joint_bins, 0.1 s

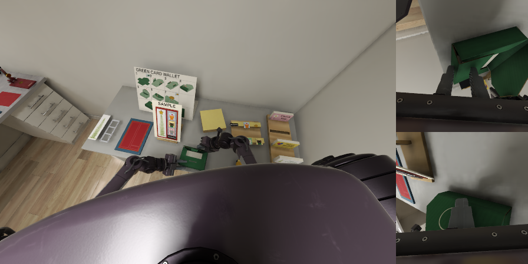R joints -10 3 4 84 -56 -39 -108, 408 -82 58, 27 58 -77, -33 -69 -64, 0. L joints 2 28 -37 77 -52 -3 -42, 325 28 40, 1 -77 -63, 84 -34 43, 26. Torso joints 930. Base. Camera 116 -13 822, 46 -10 -88, -20 -98 0

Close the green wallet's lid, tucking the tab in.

126 128 127 129 130 128 127 0 128 128 128 128 128 128 128 59 128 128 128 128
